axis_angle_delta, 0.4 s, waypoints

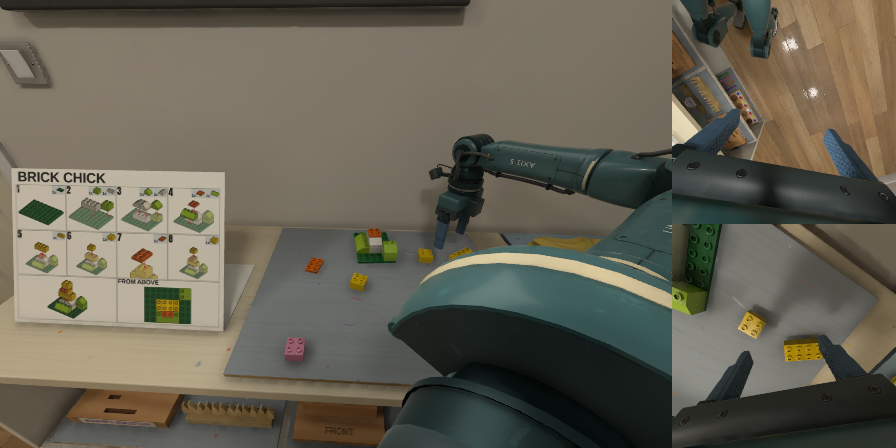R 225 -647 78, -1 0 -100, -17 -99 0, 86. L 282 306 276, 0 0 -100, 0 100 0, 110. Base. Head -49 32. Camera 88 -67 444, 56 -64 -53, -75 -66 0

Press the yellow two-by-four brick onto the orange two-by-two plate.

right position: -3.8 -2.0 -2.4; rotation: 0.04 -0.04 -1.00 8.5
left position: 0.0 0.0 0.0
base: 0.0 0.0 0.0
